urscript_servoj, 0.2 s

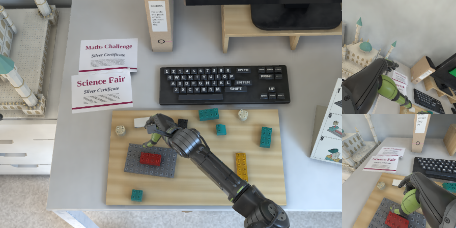R joints 38 30 -55 91 43 -47 64, 524 -33 75, -10 62 -78, 99 -3 -14, 33, tips 15 13 124, 15 80 126, 6 43 74, -10 40 64, -21 39 60. L joints 11 53 19 115 76 -61 67, 498 328 391, 40 -83 -39, -89 -45 6, 96, tips 15 12 123, 21 -106 124, 4 -106 125, -13 -107 122, -28 -104 102. Torso joints 429. Base. Camera 5 -183 1395, 41 5 -91, 2 -100 -5
servoj([0.6548, 0.5224, -0.9649, 1.5820, 0.7551, -0.8187, 1.1186]) # right
rq_move(166) # right
set_thumb([0.015, 0.013, 0.124]) # right
set_index([0.015, 0.080, 0.126]) # right
set_middle([0.006, 0.043, 0.074]) # right
set_ring([-0.010, 0.040, 0.064]) # right
set_little([-0.021, 0.039, 0.060]) # right
servoj([0.1889, 0.9259, 0.3322, 2.0064, 1.3303, -1.0657, 1.1771]) # left
rq_move(0) # left
set_thumb([0.015, 0.012, 0.123]) # left
set_index([0.021, -0.106, 0.124]) # left
set_middle([0.004, -0.106, 0.125]) # left
set_ring([-0.013, -0.107, 0.122]) # left
set_little([-0.028, -0.104, 0.102]) # left
set_torso([0.429])
set_base([0.000, 0.000, 0.0000])

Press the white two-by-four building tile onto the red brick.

servoj([0.7412, 0.4531, -0.9978, 1.3380, 1.0118, -0.6705, 0.8055]) # right
rq_move(167) # right
set_thumb([0.015, 0.014, 0.124]) # right
set_index([0.016, 0.081, 0.126]) # right
set_ring([-0.010, 0.040, 0.066]) # right
set_little([-0.021, 0.039, 0.059]) # right
servoj([0.1859, 0.9257, 0.3361, 2.0095, 1.3315, -1.0665, 1.1776]) # left
